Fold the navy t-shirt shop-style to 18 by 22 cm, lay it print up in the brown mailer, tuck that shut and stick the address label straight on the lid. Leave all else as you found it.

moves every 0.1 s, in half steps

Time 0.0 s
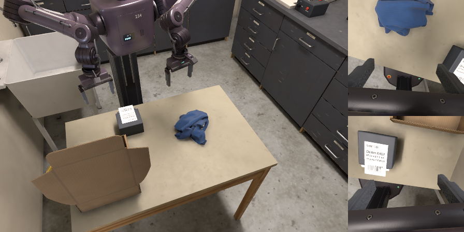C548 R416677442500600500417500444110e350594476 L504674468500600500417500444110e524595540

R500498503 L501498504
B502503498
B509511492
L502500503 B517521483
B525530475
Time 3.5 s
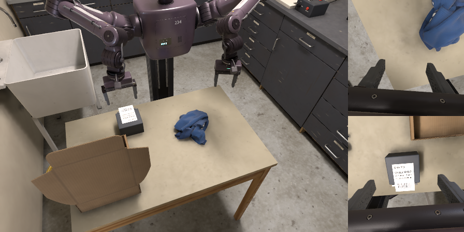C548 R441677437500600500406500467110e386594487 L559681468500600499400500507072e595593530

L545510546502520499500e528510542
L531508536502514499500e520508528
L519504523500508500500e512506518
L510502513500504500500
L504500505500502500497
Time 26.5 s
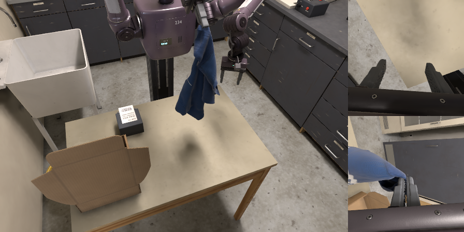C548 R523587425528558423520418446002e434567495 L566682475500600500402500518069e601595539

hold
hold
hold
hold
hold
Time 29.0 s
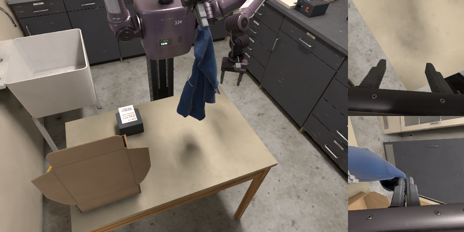C548 R522587425528558423520418446002e434567495 L566683472497600493402499521069e603597540

L497510480473510511497
L497510480470514511500
L494510479470514511500e535554538
L492510481470512511500e533560538
R496500501 L489510480470512511500e527558540
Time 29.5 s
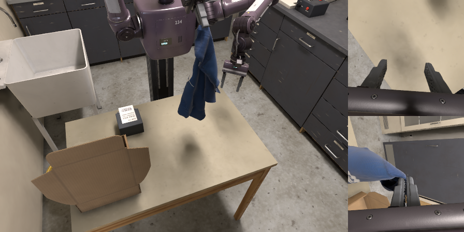C548 R523587425528558423520418446002e434567495 L565687467484593468406496533066e612609552

L486508483472512512500e521556539
L486506486472512512496
L484504487470512511500
L483504488472512510500e510552538
L484504490472512510500
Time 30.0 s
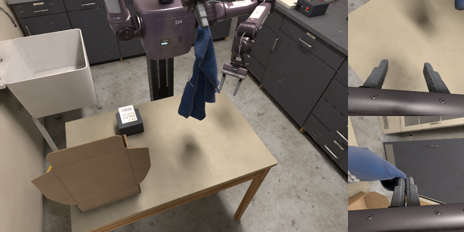C548 R522587425528558423520418446002e434567495 L562689462470579447411497545062e616624564

L483504488470512511500
L480502491472512512500
L479502493472512512496
L475502494471510515500
L471502495472506517494
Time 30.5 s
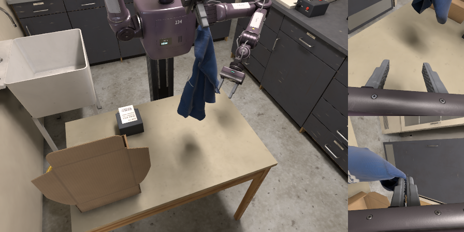C548 R523587425528558423520418446002e434567495 L557690459455558432416500554056e616634575

L465502497474504518500
L459502500472506520500
L454500503472506520500e499516496
Re506504501 L451500506472504520496e503518488
L448498508472504520500e503516478
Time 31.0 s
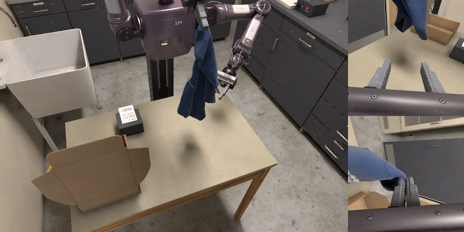C548 R522587425528558423520418446002e434568496 L545691460444530423419499558052e616639576

L445496511474504518500e504518463
L444496514475504517500e505522458
L447496514477504516500e502528455
L460496511483504514500e500528464
L473496508489502509497
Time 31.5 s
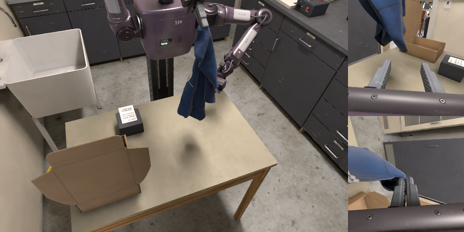C548 R522587425528558423520418446002e434567495 L532690462439506421421500561052e617645566

L487498506494500505500
hold
L497500502500500500497
L497500502500500500497
hold
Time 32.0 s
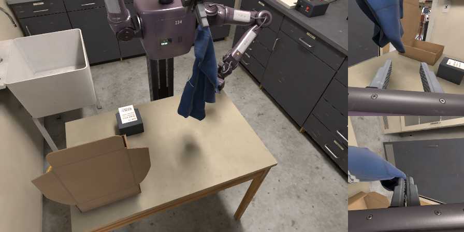C548 R522587425528558423520418446002e434567496 L532690463439503421421500561049e617647564

L498498501
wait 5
L494500499
hold
L494498499
L496498501
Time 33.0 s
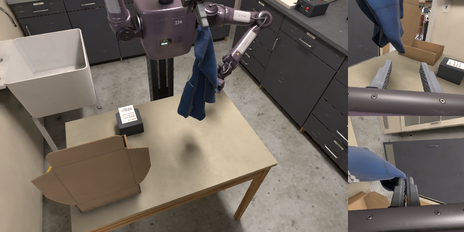C548 R522587425528558423520418446002e434567496 L531690462439503421421500561049e617647564

hold
hold
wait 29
L503500488500506500500
L508502468498510501500
L513502449497514502500
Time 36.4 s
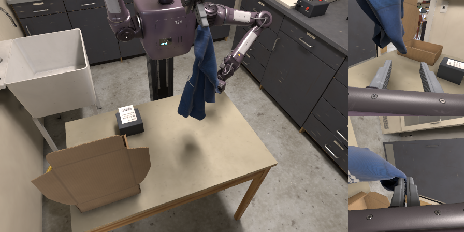C548 R522587425528558423520418446002e434567496 L532691459436502423423499564049e617647561

L517502438497518502500
L518502432495520504500
L516504434495520504500e488512430
L515502435497522505500e483512424
L513500436495526507500
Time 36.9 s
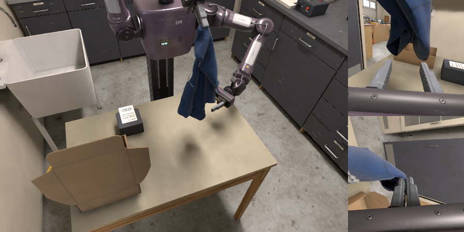C548 R523587425528558423520418446002e434567496 L537692441422497437437499578049e615650544

L508500445495528507500
L498500458495528507500
L470496462497516502500
L445494462
L435492467499500498500
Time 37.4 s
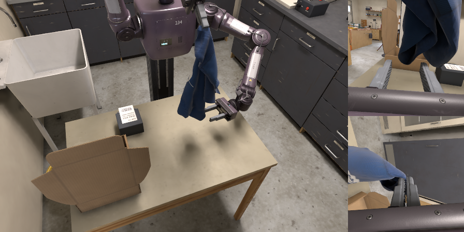C548 R523587425528558423520418446002e434567496 L533692427412491453453500588049e607656528

L440492476
L454494483e481504469
L470496491e487502480
L485498497e490504487
Le495502494
